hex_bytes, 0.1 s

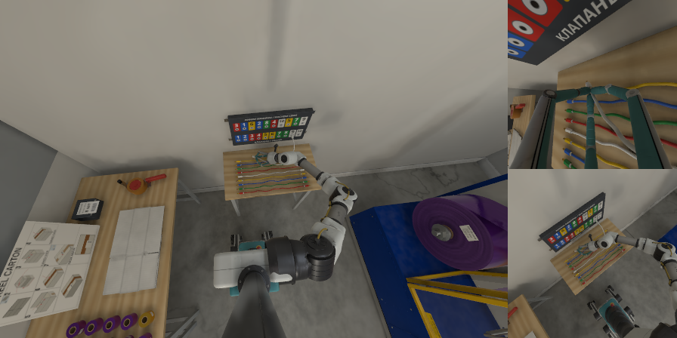R 20 1082 628, -61 68 41, 56 73 -38, 3, tips 0 -10 200, 7 0 195, -7 0 196. Base. Camera 1137, 0 90 45, 100 0 0

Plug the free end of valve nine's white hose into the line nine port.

7AB7ED75684283183DF48800800800800800800800800800800800800
